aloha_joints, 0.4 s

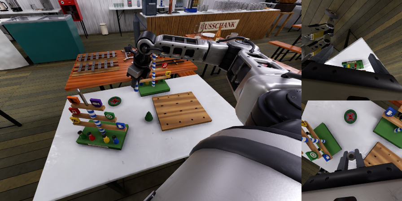R joints 78 60 -77 104 -102 76 21, 501 -262 264, 32 13 -94, 38 -92 0, 21. L joints 123 102 -123 126 -84 84 -49, 301 356 254, 7 -25 -97, 97 26 0, 110. Torso joints 457. Base. Head -38 45. Camera 104 -50 593, 56 -43 -71, -61 -79 0
[2.148, 1.772, -2.139, 2.202, -1.464, 1.459, -0.852, 1.00, 1.359, 1.051, -1.337, 1.822, -1.789, 1.319, 0.373, 0.19, 0.457, 0.000, 0.000, 0.000, -0.658, 0.787]

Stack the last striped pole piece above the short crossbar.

[2.154, 1.772, -2.131, 2.202, -1.457, 1.470, -0.850, 1.00, 1.496, 0.848, -1.328, 1.821, -1.722, 1.449, 0.425, 0.00, 0.454, 0.000, 0.000, 0.000, -0.659, 0.787]
